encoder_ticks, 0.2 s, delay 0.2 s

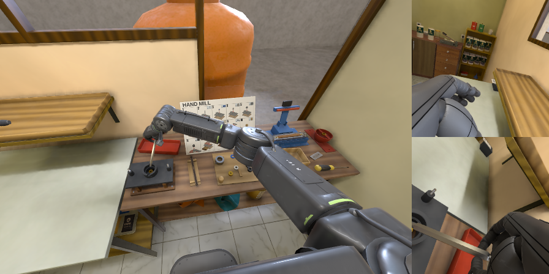R joints 72 0 -77 66 61 -56 -7, 579 150 201, 18 -6 -98, 38 93 1, 0, tips 15 29 91, 15 46 92, 5 38 54, -9 35 49, -18 34 45. L joints 13 142 -4 142 -111 78 5, 398 421 481, 79 25 -56, 30 -95 0, 81, tips 13 10 103, 18 -89 104, 3 -89 105, -11 -90 102, -24 -88 86. Torso joints 775. Base. Head -9 46. Camera 133 -10 666, 69 -11 -72, -15 -99 0
2865,2050,1176,2803,2741,1415,1974,0,15,29,91,15,46,92,5,38,54,-9,35,49,-18,34,45,2201,3665,2001,3666,787,2937,2107,81,13,10,103,18,-89,104,3,-89,105,-11,-90,102,-24,-88,86,775,0,0,2048,1950,2569

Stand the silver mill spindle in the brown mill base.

2884,1983,1096,2663,2839,1522,1863,0,15,33,89,16,42,90,5,38,54,-9,35,49,-17,34,45,2200,3666,2003,3667,787,2937,2108,81,13,10,103,18,-89,104,3,-89,105,-11,-90,102,-24,-88,86,775,0,0,2048,1951,2569
